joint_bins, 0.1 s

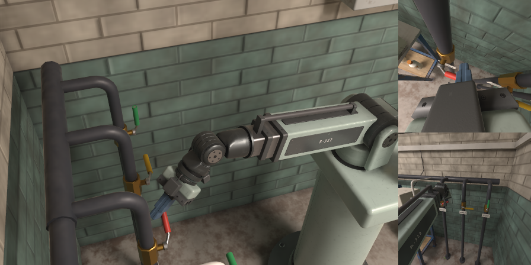R joints -7 101 18 18 6 -56 -30, 721 104 950, 69 18 -71, 48 -84 26, 0. Camera 791 724 1805, -21 -70 -68, -96 29 -1

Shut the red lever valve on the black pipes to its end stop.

129 124 127 127 129 132 139 3
